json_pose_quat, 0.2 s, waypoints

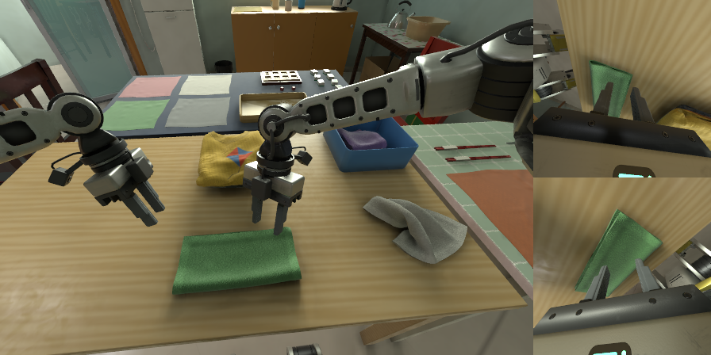R 366 -34 844, -34 14 -93, -67 -73 14, 46. L 393 195 873, -25 -28 -93, 97 -4 -25, 32. Base. Head -6 46. Camera 120 -8 1234, 69 -7 -72, -10 -99 0
{"right": {"position": [0.366, -0.034, 0.844], "rotation": [0.001, 0.912, -0.365, -0.187], "gripper": 0.046}, "left": {"position": [0.393, 0.195, 0.873], "rotation": [0.011, 0.696, 0.692, -0.191], "gripper": 0.032}, "base": [0.000, 0.000, 0.000], "head": [-0.101, 0.798]}

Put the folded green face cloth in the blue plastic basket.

{"right": {"position": [0.361, -0.023, 0.847], "rotation": [0.000, 0.941, -0.301, -0.155], "gripper": 0.048}, "left": {"position": [0.394, 0.201, 0.877], "rotation": [0.035, 0.696, 0.693, -0.186], "gripper": 0.031}}
